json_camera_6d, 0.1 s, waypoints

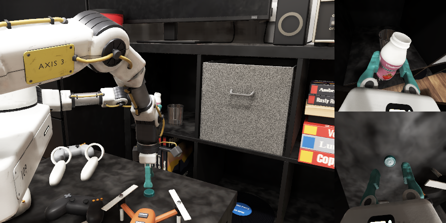R -55 199 800, 0 96 27, -1 27 -96, 48. L -55 -27 1171, 69 16 71, 63 35 -69, 39. Camera 462, 1 -96 -27
{"right": {"position": [-0.055, 0.199, 0.800], "rotation": [1.000, 0.007, -0.010, -0.011, 0.270, -0.963], "gripper": 0.048}, "left": {"position": [-0.055, -0.027, 1.171], "rotation": [0.359, -0.922, -0.143, 0.633, 0.353, -0.689], "gripper": 0.039}}

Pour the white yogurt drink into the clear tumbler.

{"right": {"position": [-0.059, 0.149, 0.769], "rotation": [1.000, 0.006, -0.015, -0.016, 0.266, -0.964], "gripper": 0.048}, "left": {"position": [-0.070, -0.040, 1.222], "rotation": [0.421, -0.886, -0.192, 0.703, 0.453, -0.548], "gripper": 0.000}}
